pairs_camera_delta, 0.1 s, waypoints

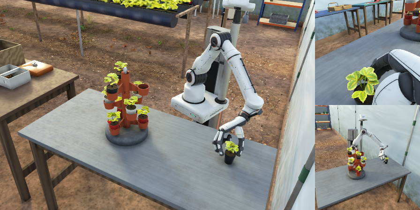R 370 242 1346, -4 99 -12, -100 -4 -3, 65, tips 21 23 176, 34 110 178, 9 110 178, -15 57 94, -30 55 84. Base. Camera 967, 4 -85 -53

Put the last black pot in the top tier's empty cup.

position x=+2 y=+0 z=+0 grip=-6 thumb thumb_x=+0 thumb_y=+3 thumb_z=+0 index index_x=+0 index_y=-1 index_z=+0 middle middle_x=+0 middle_y=-2 middle_z=+0 ring ring_x=+1 ring_y=+0 ring_z=-1 little little_x=+0 little_y=+1 little_z=-1 | base forward=+0 left=+0 turn_left=+0.0
